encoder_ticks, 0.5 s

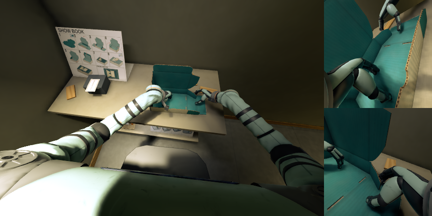R joints 26 41 -32 89 77 -47 35, 504 -165 23, -9 57 -82, 99 17 0, 46, tips 13 11 104, 17 70 105, 4 68 105. L joints 32 16 -40 94 39 -79 44, 474 15 14, 0 -1 -100, -87 50 -1, 60, tips 12 -2 104, 17 -75 105, 3 -74 105. Torso joints 273. Base. Head 6 56. Camera 106 5 603, 47 5 -88, 10 -100 -1
2340,2516,1687,3064,2926,1518,2448,46,13,11,104,17,70,105,4,68,105,2409,2227,1594,3116,2492,1151,2546,60,12,-2,104,17,-75,105,3,-74,105,273,0,0,2048,2111,2688

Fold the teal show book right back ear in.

2311,2474,1681,3139,2813,1481,2560,44,13,11,104,18,66,105,4,68,105,2405,2227,1586,3096,2478,1175,2536,56,13,-6,105,18,-75,106,3,-75,105,273,0,0,2048,2111,2688
